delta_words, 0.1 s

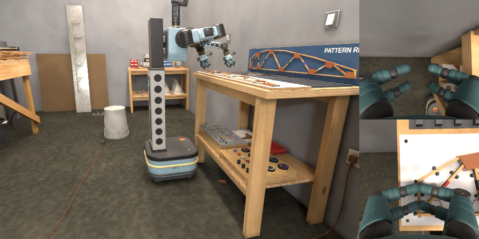R 238 116 1992, 34 94 8, 24 0 -97, 0, tips 19 -7 109, 19 7 108, -19 6 109, -19 -7 109. L 517 111 2257, 41 91 10, 23 0 -97, 28, tips 19 22 109, 19 -22 109, -19 -22 109, -19 22 109. Base. Camera 998, 0 28 96, 100 0 0

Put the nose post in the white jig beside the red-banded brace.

R right 1 down 7 away 1 cw 1 tipleft 1t500500499i500498499m500498499r500503498 L right 0t500501499i500500500m500500500r500500500 B500500500
